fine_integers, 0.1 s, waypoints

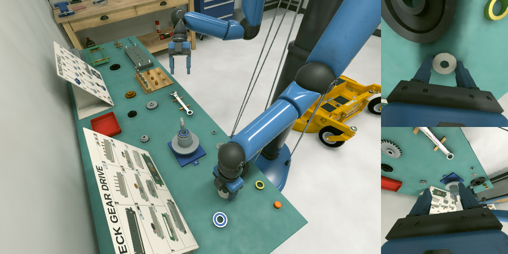R 415 -242 214, 33 47 -82, -82 57 0, 64. L 514 250 13, 0 0 -100, -7 100 0, 54. Base. Camera 722 446 673, -29 -60 -75, -86 50 -7
41510,-24181,21379,-11938,22854,3736,6400,51412,25017,1303,-1117,31390,-5,5449,0,0,0

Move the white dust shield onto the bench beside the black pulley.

41447,-24171,21388,-11831,22941,3700,6400,51411,25016,1306,-1066,31412,-7,7149,9,-7,5
